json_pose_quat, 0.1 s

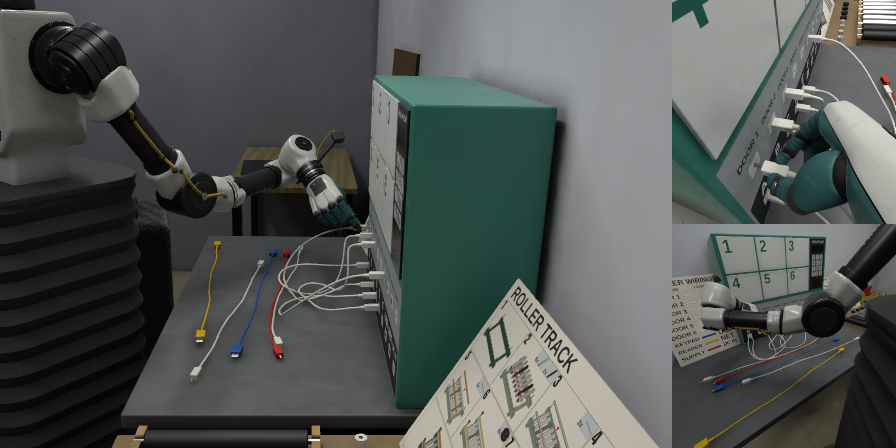R 514 -404 962, 41 -50 -76, -78 -62 -2, 1, tips 15 36 124, 16 59 125, 6 45 62, -11 43 56, -22 42 51. Base. Camera -658 -1233 1386, 76 58 -28, 61 -79 2
{"arm": {"position": [0.514, -0.404, 0.962], "rotation": [0.143, 0.844, -0.410, 0.315], "gripper": 0.001, "thumb": [0.015, 0.036, 0.124], "index": [0.016, 0.059, 0.125], "middle": [0.006, 0.045, 0.062], "ring": [-0.011, 0.043, 0.056], "little": [-0.022, 0.042, 0.051]}, "base": [0.000, 0.000, 0.000]}

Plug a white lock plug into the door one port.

{"arm": {"position": [0.515, -0.406, 0.962], "rotation": [0.141, 0.843, -0.412, 0.316], "gripper": 0.000, "thumb": [0.017, 0.046, 0.120], "index": [0.017, 0.048, 0.121], "middle": [0.006, 0.045, 0.063], "ring": [-0.010, 0.042, 0.056], "little": [-0.021, 0.041, 0.051]}, "base": [0.000, 0.000, -0.001]}
